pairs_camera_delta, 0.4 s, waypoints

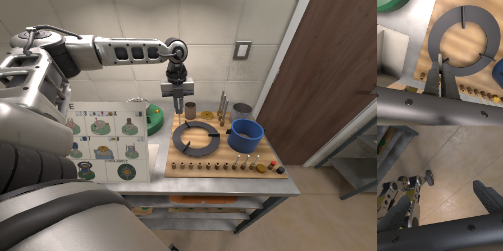R 432 276 88, 0 75 66, 84 36 -41, 110. L -39 -62 505, 0 76 65, 99 -8 9, 6. Base. Head 33 41. Camera 479, 0 -75 -66

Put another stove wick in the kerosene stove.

R: position x=+0 y=+0 z=+0 | L: position x=-113 y=-76 z=+51 rotation rx=+0.2 ry=-0.2 rz=+0.1 grip=-1 | base forward=+0 left=+0 turn_left=+0.0
